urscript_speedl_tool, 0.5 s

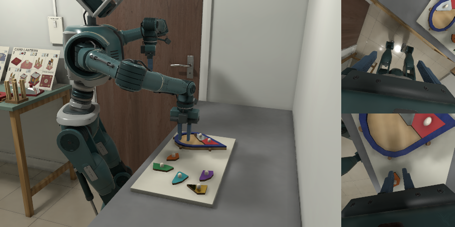R 64 522 1208, 0 100 1, 97 0 -26, 24. L -92 307 1525, 0 100 0, 4 0 -100, 110. Base. Camera 607, 1 33 94, 100 -2 0

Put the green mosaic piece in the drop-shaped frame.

speedl(in_tool([-0.247, -0.078, 0.032, -0.01, 0.00, -0.10]), a=5) # right
rq_move(200) # right
speedl(in_tool([0.000, 0.000, 0.000, 0.00, 0.00, 0.00]), a=5) # left
rq_move(0) # left
set_base([0.000, 0.000, 0.000])
